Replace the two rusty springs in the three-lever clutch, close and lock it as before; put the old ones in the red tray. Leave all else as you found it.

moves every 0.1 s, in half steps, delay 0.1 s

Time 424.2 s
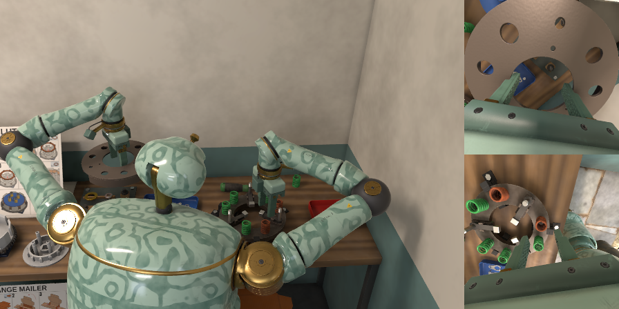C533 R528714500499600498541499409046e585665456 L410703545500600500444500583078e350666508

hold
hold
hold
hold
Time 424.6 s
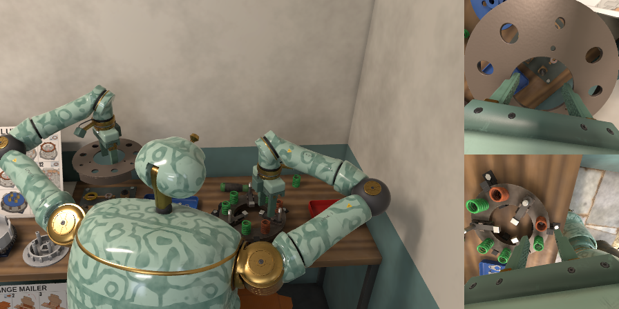C533 R529714500499600498541499409046e585665456 L404702546500600500444500583078e347667506

hold
hold
R501498496
hold
hold
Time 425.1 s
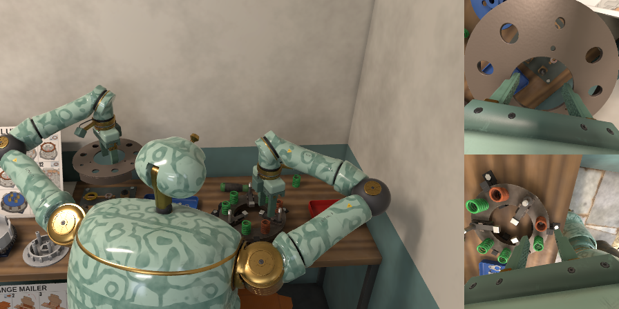C533 R528714500500600498541499409046e585665456 L404702546499600500444500583078e347666506

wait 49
R502534499502500499500
R504566501
R504568499
R503552497
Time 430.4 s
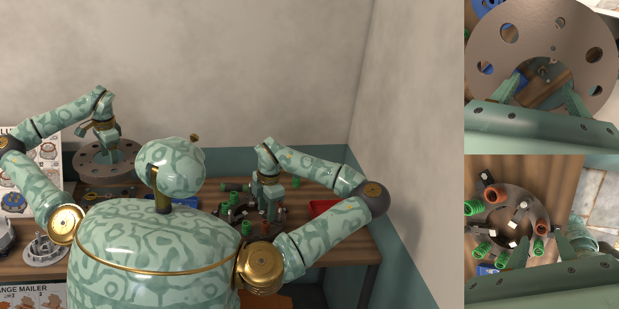C533 R529721500500600499541499409046e586668457 L404702546499600500444500583078e347666506

R501542496 L499488496
R499538498503500501500
R499524498
hold
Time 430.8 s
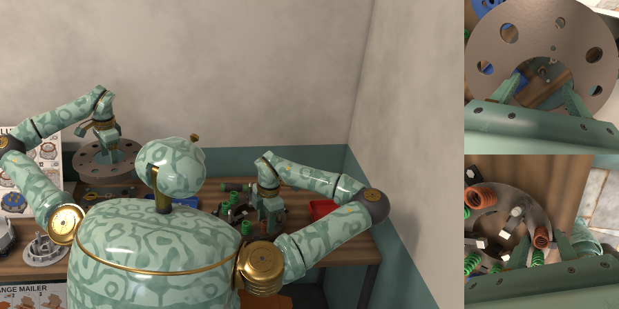C533 R529731500500600499541499409046e587674457 L404702546499600500444500583078e347666506

hold
R501498496500500500460
R501498497500500500460
R501498497500500500473
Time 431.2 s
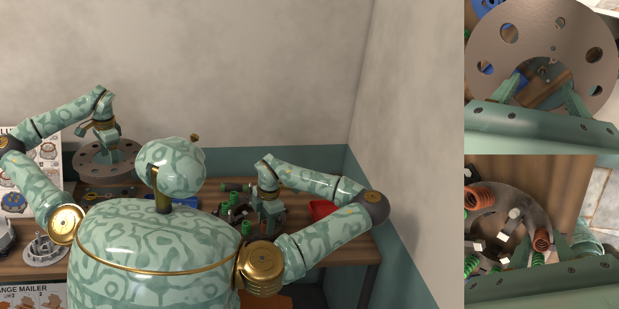C533 R529732500499600500541500409027e588675457 L404702546499600500444500583078e347666506

hold
R499496496
R499486498
R501472497
R501452497
